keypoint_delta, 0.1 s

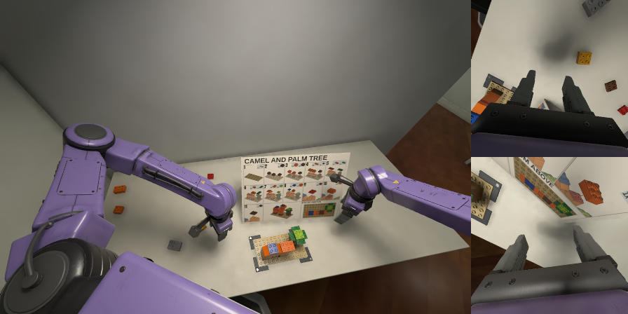R 408 655 291, 0 100 0, 58 0 82, 80. L -64 654 220, -10 99 -6, -54 0 84, 49. Base. Camera 1537, 0 76 65, 100 0 0

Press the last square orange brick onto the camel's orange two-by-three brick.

R500501500 L429508519496500492511501504 B500500500
